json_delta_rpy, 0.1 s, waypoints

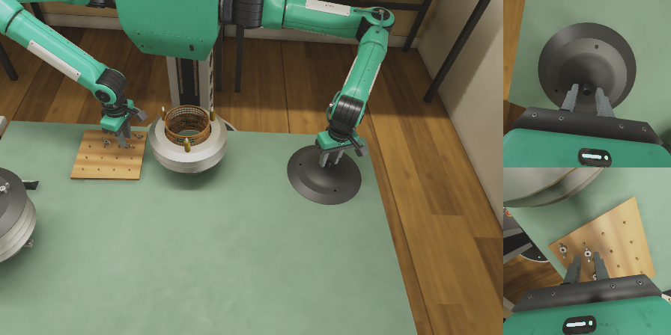R 465 -73 52, -1 1 -100, 98 -17 -1, 25. L 456 559 65, 0 0 -100, 43 -90 0, 34. Camera 1215 336 945, -62 -1 -79, -11 99 8

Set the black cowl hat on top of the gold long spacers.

{"right": {"position": {"x": 0.3, "y": -0.1, "z": 0.2}}, "left": {"position": {"x": 0.0, "y": -0.4, "z": -10.6}, "rotation": {"roll": 0.5, "pitch": -0.1, "yaw": 0.0}}}
